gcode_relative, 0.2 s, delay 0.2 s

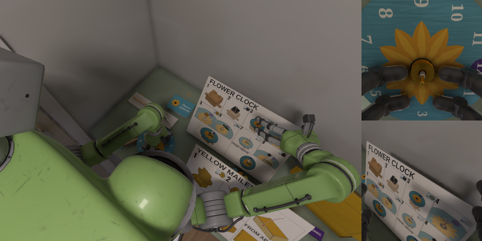R 460 -418 361, 74 35 -57, 43 -90 0, 126, tips 18 -74 147, 18 74 147, -18 74 147, -18 -74 147. L 347 -13 61, -1 -1 -100, 95 -32 -1, 32, tips 18 25 131, 18 -23 130, -18 -20 130, -18 21 129. Base. Camera 39 -274 991, 43 21 -88, 40 -92 -2

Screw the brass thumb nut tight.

T2 G91 G1 X6.7 Y2.7 Z0.0 A0.2 B-0.2 C25.2 S30.2
